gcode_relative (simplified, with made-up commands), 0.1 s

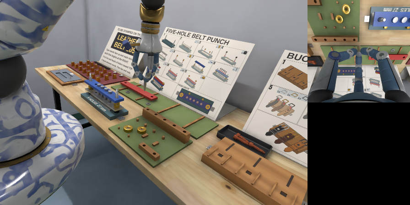R 474 20 166, 0 1 -100, 50 87 1, 10, tips 0 -13 146, 13 6 146, -11 6 146. Base. Camera 29 -448 386, 66 61 -44, 72 -69 10

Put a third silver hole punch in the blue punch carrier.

G91 G1 X-7.7 Y24.2 Z3.0 A0.0 B0.0 C0.0 S0.0
